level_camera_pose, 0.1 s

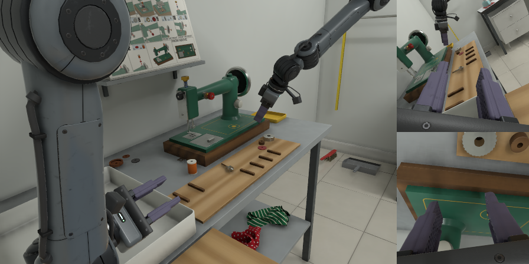R 216 350 1032, -35 88 33, -47 14 -87, 56. L -87 303 463, 68 0 74, 53 69 -49, 38. Base. Camera 449, -3 36 93, 100 7 0
R554588508465588533453514413056 L478576366568500574553569451038 B500500500

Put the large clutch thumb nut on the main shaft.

R555588506472593525464515408056
